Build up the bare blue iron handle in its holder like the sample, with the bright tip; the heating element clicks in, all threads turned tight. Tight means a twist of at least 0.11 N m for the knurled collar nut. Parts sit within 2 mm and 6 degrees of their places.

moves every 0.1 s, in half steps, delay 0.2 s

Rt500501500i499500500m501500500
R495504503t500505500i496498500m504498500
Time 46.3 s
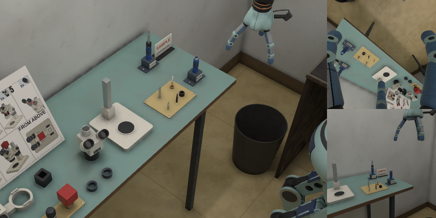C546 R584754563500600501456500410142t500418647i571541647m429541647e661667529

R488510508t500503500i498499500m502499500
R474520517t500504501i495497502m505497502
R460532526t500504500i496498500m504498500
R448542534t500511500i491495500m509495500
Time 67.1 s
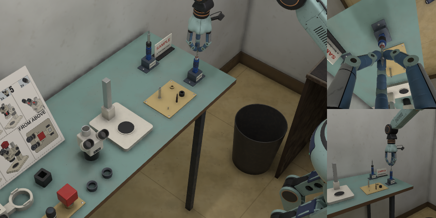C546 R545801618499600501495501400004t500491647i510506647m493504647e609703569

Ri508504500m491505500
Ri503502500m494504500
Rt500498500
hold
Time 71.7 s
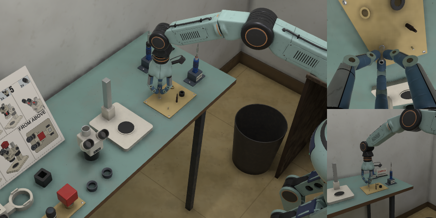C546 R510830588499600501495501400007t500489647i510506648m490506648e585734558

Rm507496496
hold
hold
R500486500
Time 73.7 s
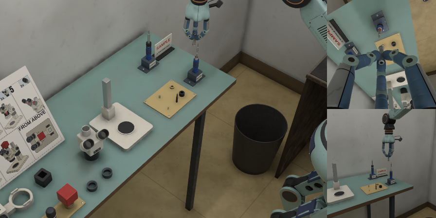C546 R542784615498600501495501400005t500490646i509505647m490505646e611698565

hold
hold
hold
R500506500
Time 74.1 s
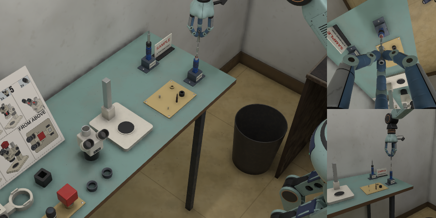C546 R545784618499600501495501400005t500490646i509505647m490505646e612698566

R500514502
R500518502
R500518500
R500520500
R498520500
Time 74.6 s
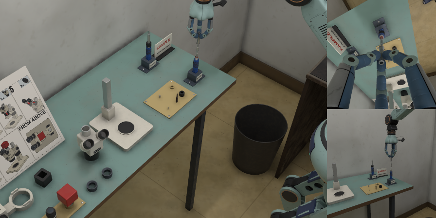C546 R545786618499600501495501400005t500490646i509505647m490505646e612698566

R500520500
R500520500
R500522500
R500526500
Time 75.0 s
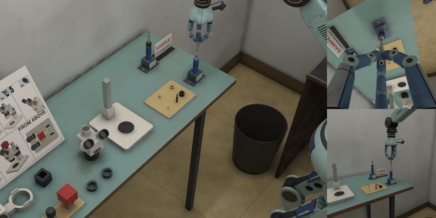C546 R545791618499600501495501400005t500490646i509505647m490505646e611700567

R500530500
R500530500
R500530500
R500528500
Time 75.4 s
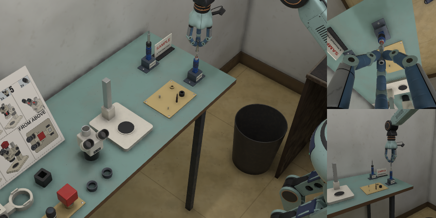C546 R545796618499600501495501400005t500490646i509505647m490505646e610701568

R500522500
R500516500
R500508500
hold
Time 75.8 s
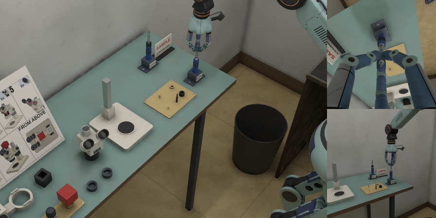C546 R545802618499600501495501400005t500490646i509505647m490505646e608703569

hold
Rt500503499i496497498m504498498
Rt500501500i499500500m501500500
Rt500498500i502501500m498501500
Rt500496500i504502500m496502500
Rt500492499i508504499m493504499
Rt500492500m494504500
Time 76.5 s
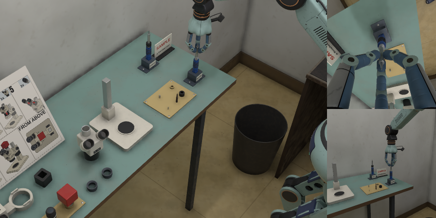C546 R545803618499600501495501400007t500489647i510506647m489506647e608704569

Rt500496500i505503500m496503500
Ri502501500
hold
hold
